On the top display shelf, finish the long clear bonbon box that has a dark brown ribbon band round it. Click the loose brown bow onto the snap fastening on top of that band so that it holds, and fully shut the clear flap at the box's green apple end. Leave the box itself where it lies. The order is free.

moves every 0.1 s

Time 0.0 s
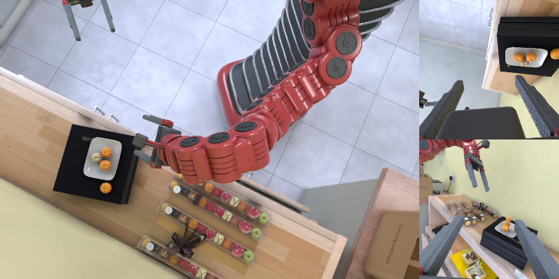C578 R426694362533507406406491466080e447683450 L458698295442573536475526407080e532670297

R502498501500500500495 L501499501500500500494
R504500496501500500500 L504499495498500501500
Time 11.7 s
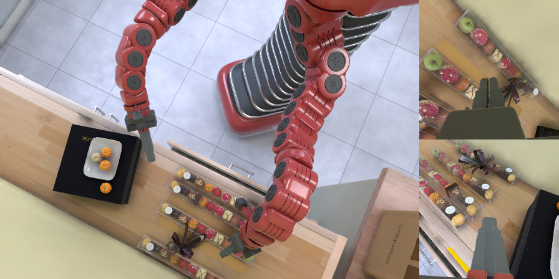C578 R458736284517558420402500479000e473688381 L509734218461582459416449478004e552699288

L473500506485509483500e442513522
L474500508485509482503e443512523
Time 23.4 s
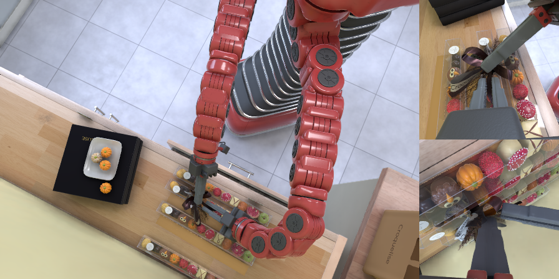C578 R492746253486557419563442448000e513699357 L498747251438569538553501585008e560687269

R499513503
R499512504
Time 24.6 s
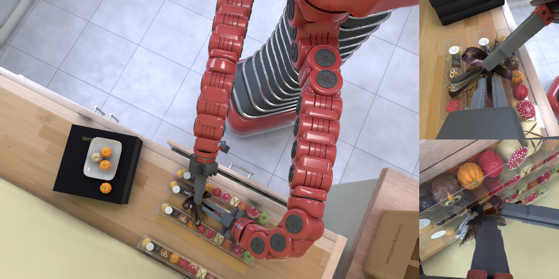C578 R492744254485558420563443447000e512700358 L498746251439569539553500585008e559688269

R505468526e491504527
R508473532e495510528
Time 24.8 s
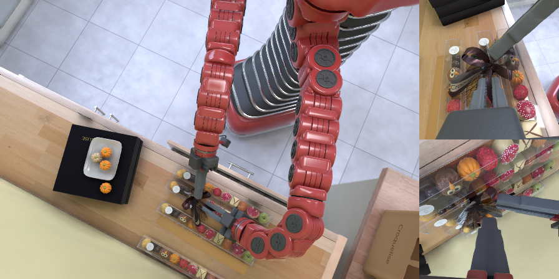C578 R492739259485558420563443447000e510701362 L498746251438569539553500585008e560688269

R508475534e501513527 L501499502e499503500
R507476531e506512522 L501498502
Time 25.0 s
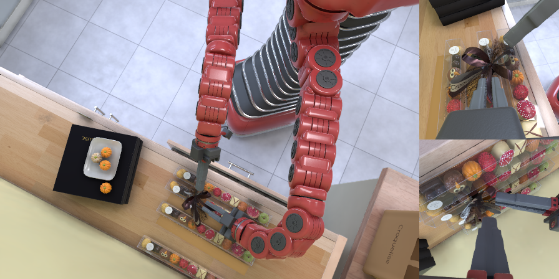C578 R493735264486557419563442448000e510704367 L498746251438569538553501585008e560689269

R505481525e507508516 L501497502
R503488516
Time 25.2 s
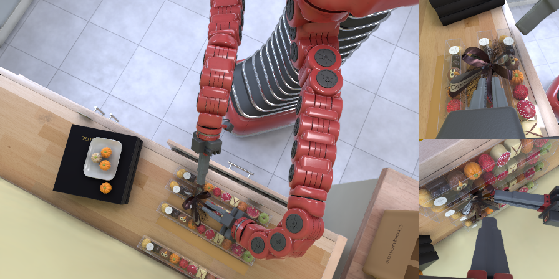C578 R494732268486558419563442448000e512706371 L498746251438569538553501585008e560688269

L501496502
hold
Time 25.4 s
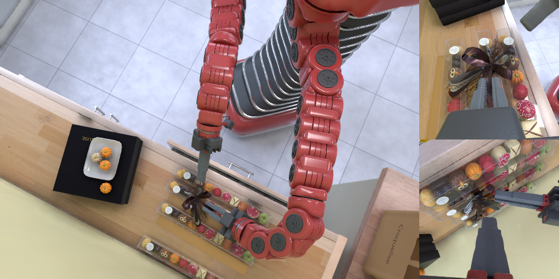C578 R494732269486557419563442448000e513706372 L498746251439569538553501585008e560687269

hold
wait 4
L501497503
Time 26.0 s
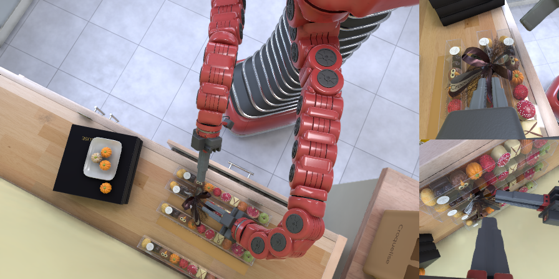C578 R494731269486558419563442448000e513706372 L498746251438569538553501585008e560687269

hold
hold
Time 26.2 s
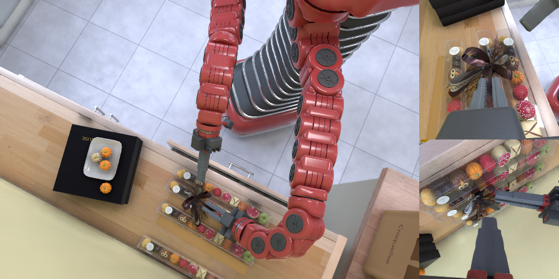C578 R494731269486558419563442448000e513706372 L498746251438569539554501584008e560687269

hold
R501496505500500500510 L501499502
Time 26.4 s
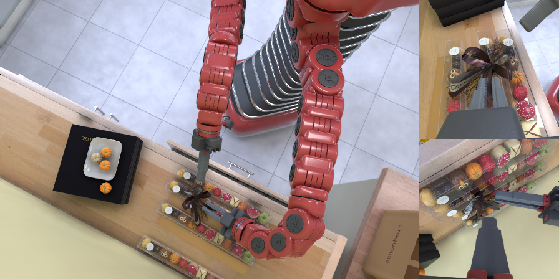C578 R494731269486558419563442448000e513706372 L498746251438569539554501584008e560687269

R501494508500500500514 L502501502499500500510
R501490512 L502501502499500500505
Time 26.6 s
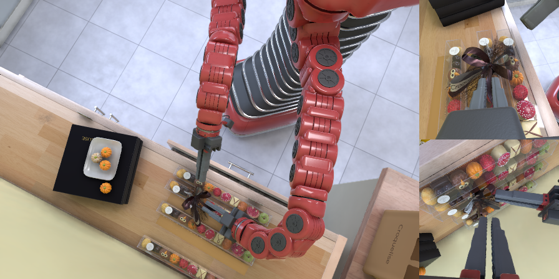C578 R494730270486557419563442448013e513706372 L498746251438569538553501584008e560687269

R502488515500500500513e508505503 L502499502
R502485518e514508502 L502493501
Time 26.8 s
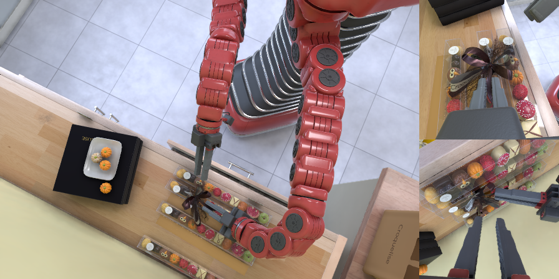C578 R494730271486558419563442448021e514707373 L498746251439569538554501584008e560686269

R502482520500500500512e517509500 L502486501
R502483522e516506501 L502478501
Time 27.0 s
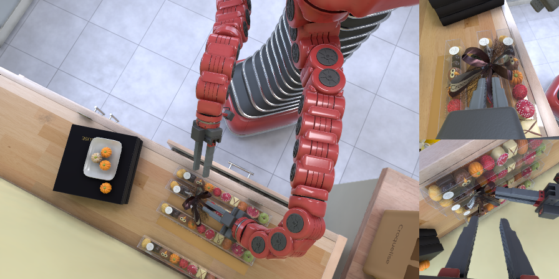C578 R494726275486557419562442448038e517708373 L498745251438569538553501584013e560686269

R503482523500500500508e514501504 L502472502500500500500
R502482520e511498504 L501467502e501489501
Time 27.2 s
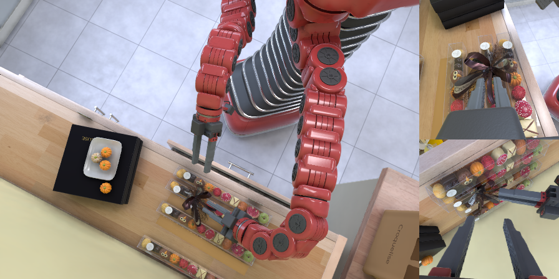C578 R494724278486557419563442448046e520709374 L499741251438569538553501585013e560682269

R502485518500500501504e510498502 L499464503500500500537e501491501
R501489514 L500468503
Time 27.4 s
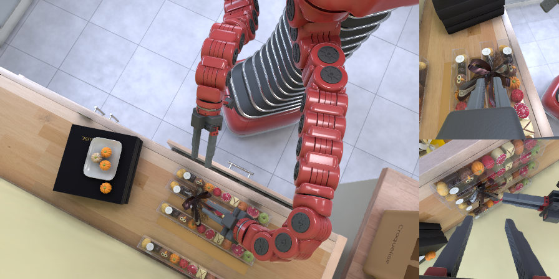C578 R495721281486557419563442448050e522709375 L498735251439569538553501585013e561680270

R501491510 L500474504
R501494507 L500483503
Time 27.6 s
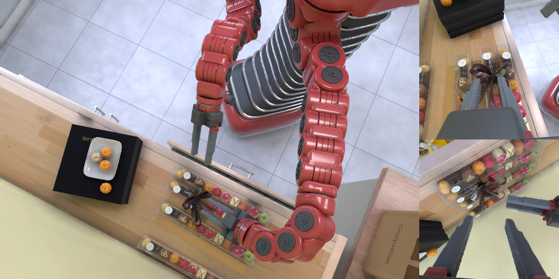C578 R495720283486557419563442448050e523709375 L498731251439569538553501585033e561678270

hold
hold
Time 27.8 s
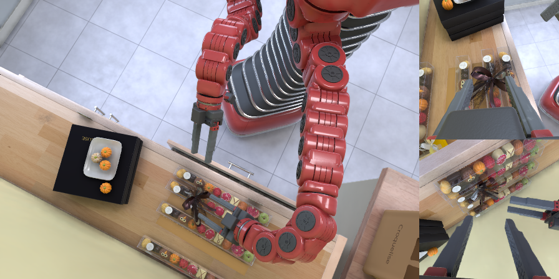C578 R495719284486557419563442448050e524709375 L498729251439569538553501585050e561676270

hold
hold
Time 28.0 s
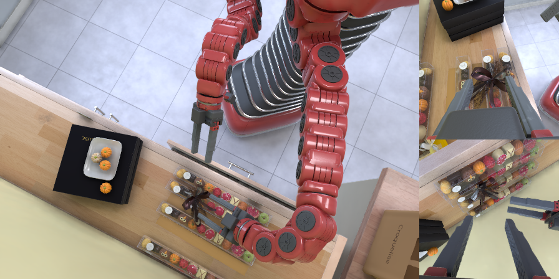C578 R495719284486558419563442448050e524708375 L498729251439569538553501585050e561676270

hold
hold
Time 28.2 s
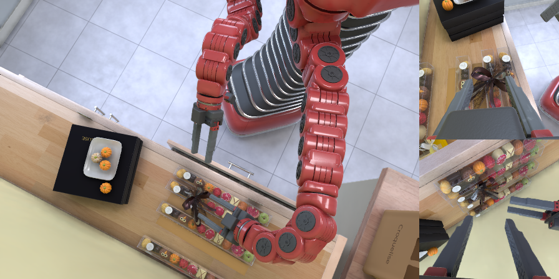C578 R495719284486558419563442448050e524708375 L498729251439569538553501585050e561676270

hold
hold
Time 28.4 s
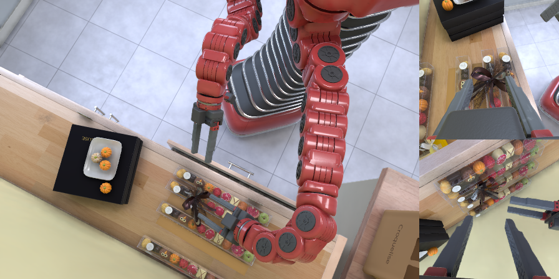C578 R495719284486557419563442448050e524708375 L498729251439569538553501585050e561676270

hold
hold
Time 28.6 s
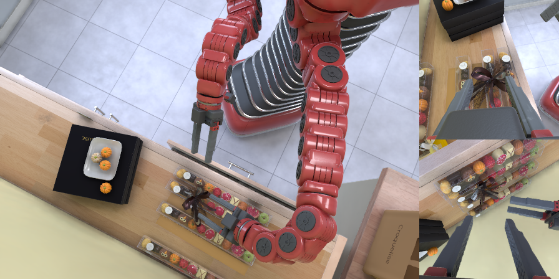C578 R495719284486557419563442448050e524708375 L498729251439569538553501585050e561676270

done
